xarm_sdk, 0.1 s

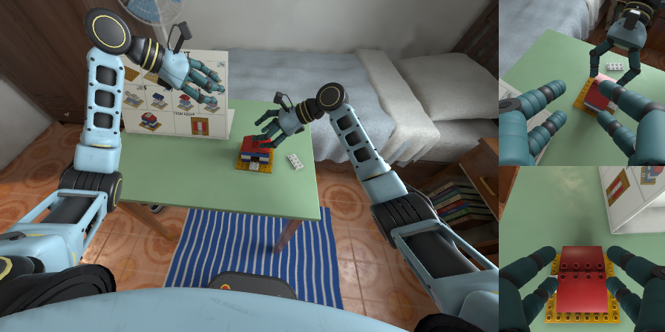R 549 23 844, 1 78 -63, 100 -2 0, 49, tips 19 -33 131, 19 32 131, -19 34 131, -19 -34 131. L 554 154 985, 34 -68 -64, -89 -45 0, 31, tips 19 24 131, 19 -23 131, -19 -24 131, -19 24 131. Base. Camera 126 9 1260, 57 7 -82, 12 -99 0
right.set_servo_cartesian([548.9, 23.2, 843.9, -179.8, -51.0, 89.0])
right.set_gripper_position(373)
right.move_thumb(18.6, -32.9, 131.2)
right.move_index(18.6, 32.4, 130.8)
right.move_middle(-18.6, 33.7, 131.2)
right.move_ring(-18.6, -33.6, 131.2)
left.set_servo_cartesian([554.4, 154.3, 985.2, 179.7, -49.9, -63.0])
left.set_gripper_position(237)
left.move_thumb(18.6, 23.9, 131.2)
left.move_index(18.6, -23.4, 130.8)
left.move_middle(-18.6, -24.1, 131.0)
left.move_ring(-18.6, 24.3, 131.3)
base.move(0.0, 0.0, 0.0)

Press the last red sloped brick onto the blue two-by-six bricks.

right.set_servo_cartesian([549.8, 23.8, 842.2, -180.0, -42.1, 89.1])
right.set_gripper_position(326)
right.move_thumb(18.6, -28.1, 130.2)
right.move_index(18.6, 26.2, 129.9)
right.move_middle(-18.6, 27.1, 130.3)
right.move_ring(-18.6, -27.0, 130.2)
left.set_gripper_position(240)
left.move_thumb(18.6, 24.2, 130.6)
left.move_index(18.6, -23.8, 130.9)
left.move_middle(-18.6, -24.0, 131.1)
left.move_ring(-18.6, 24.2, 131.3)
base.move(-0.1, 0.0, 0.0)
